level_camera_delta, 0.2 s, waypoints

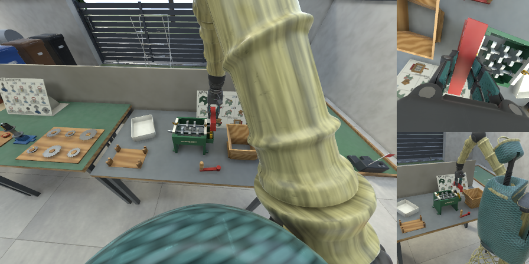R 89 497 633, 0 100 -1, -100 0 6, 31. Base. Head -19 46. Camera 792, 0 72 70, 100 0 0

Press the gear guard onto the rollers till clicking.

R500516499500501500469 B500500500
